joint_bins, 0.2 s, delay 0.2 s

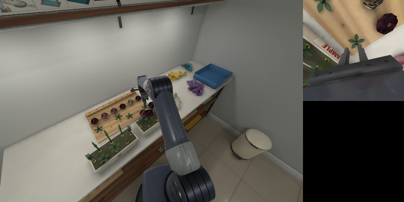R joints -12 67 46 0 67 -88, 665 131 83, -1 -1 -100, 98 19 -1, 28. Torso joints 548. Base. Camera 22 145 774, 68 -8 -72, -11 -99 0

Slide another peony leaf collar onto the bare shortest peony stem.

129 129 126 130 130 125 64 128 128 128 128
